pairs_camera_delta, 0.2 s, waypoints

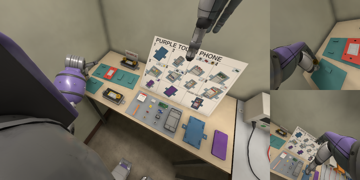R 134 -109 243, 0 56 83, 50 -72 48, 96, tips 15 -12 123, 21 106 124, 4 106 125, -13 107 122. L -297 -89 713, 0 55 83, 51 72 -48, 10, tips 15 -30 124, 16 -66 125, 6 -45 63, -10 -42 56. Base. Head 30 56. Camera 600, 0 -56 -83

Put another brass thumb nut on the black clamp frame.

L: position x=+10 y=+1 z=-11 rotation rx=+0.0 ry=-1.4 rz=-2.1 grip=-10 thumb thumb_x=+2 thumb_y=-16 thumb_z=-5 index index_x=+2 index_y=+16 index_z=-5 middle middle_x=+0 middle_y=+0 middle_z=+0 ring ring_x=+0 ring_y=+0 ring_z=+0 | head pan=+0.0 tilt=-0.1
